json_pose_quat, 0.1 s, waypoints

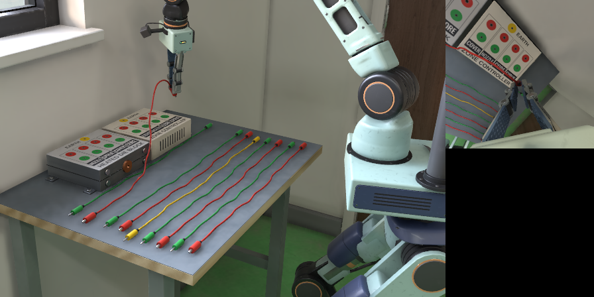R 590 -240 160, 6 -19 -98, 62 -76 19, 12. Base. Camera 200 1249 640, 15 -90 -40, -98 -18 3
{"arm": {"position": [0.590, -0.240, 0.160], "rotation": [0.101, 0.938, 0.333, -0.001], "gripper": 0.012}, "base": [0.000, 0.000, 0.000]}

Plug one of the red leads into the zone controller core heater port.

{"arm": {"position": [0.609, -0.237, 0.160], "rotation": [0.065, 0.953, 0.290, 0.058], "gripper": 0.000}}
